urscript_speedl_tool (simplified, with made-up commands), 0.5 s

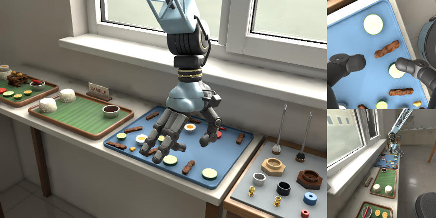R 83 474 715, 7 97 -22, -86 -5 -50, 45, tips 0 -37 159, 30 122 160, 0 32 160, -30 124 157. Camera 1336, 1 45 89, 100 -2 0

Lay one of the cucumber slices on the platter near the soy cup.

speedl(in_tool([0.079, -0.023, 0.048, 0.00, 0.10, -0.09]), a=5)
rq_move(180)
set_thumb([0.000, 0.000, 0.000])
set_index([0.000, 0.000, 0.000])
set_middle([0.000, 0.000, 0.000])
set_ring([0.000, 0.000, 0.000])
